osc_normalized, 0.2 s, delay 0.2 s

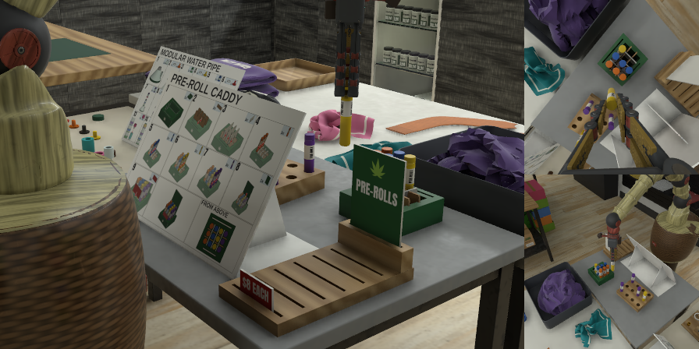R 688 208 257, -1 0 -100, -53 -85 0, 20. Base. Camera -61 -1024 598, 39 85 -35, 91 -42 0

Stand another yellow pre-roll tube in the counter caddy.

[0.127, -0.237, 0.023, 0.000, 0.000, 0.000, 0.78, 0.000, 0.000, 0.000]
